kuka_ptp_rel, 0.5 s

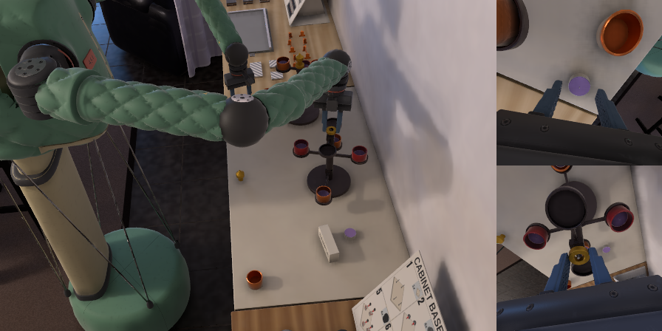R joints 94 26 -109 85 -90 87 -14, 875 -115 251, -8 -25 -96, 96 -29 0, 31. L joints 79 61 -119 117 -116 59 -11, 596 343 37, 0 0 -100, -97 -25 0, 54. Torso joints 849. Base. Camera 634 -1355 1397, -2 70 -72, 100 -6 -8

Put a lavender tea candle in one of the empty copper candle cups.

R: PTP_REL {A1 -0.60, A2 -0.18, A3 -0.20, A4 -0.23, A5 -0.39, A6 -0.43, A7 0.11}
R: GRIP(49.1)
L: PTP_REL {A1 -1.13, A2 -0.63, A3 0.05, A4 -1.02, A5 -0.68, A6 -0.55, A7 0.83}
L: GRIP(0.2)
